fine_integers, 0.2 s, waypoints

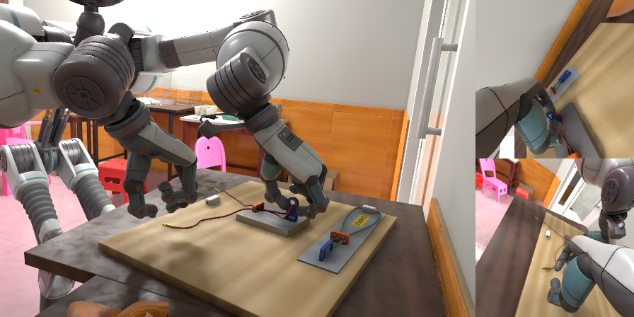R 782 -207 830, 0 -1 -100, 12 99 -1, 8, tips 24 38 133, 26 78 136, 9 54 92. L 910 -4 826, -11 35 -93, -99 -16 6, 8, tips 23 -37 134, 27 -74 135, 9 -56 79. Base. Camera 1256 -577 1078, -63 74 -24, 75 66 6
78225,-20714,82976,-1824,-31348,116,778,2369,3775,13342,2649,7786,13579,881,5401,9249,90963,-412,82574,-22022,19021,4629,760,2346,-3694,13353,2707,-7376,13526,913,-5612,7850,0,0,0

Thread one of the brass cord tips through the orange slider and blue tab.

78331,-20694,82885,-1822,-31341,124,796,2428,3746,13343,2651,7791,13575,882,5401,9241,90809,-418,82165,-21861,18628,3780,0,2506,-4401,13155,2764,-6875,13284,915,-5621,7852,5,6,-1
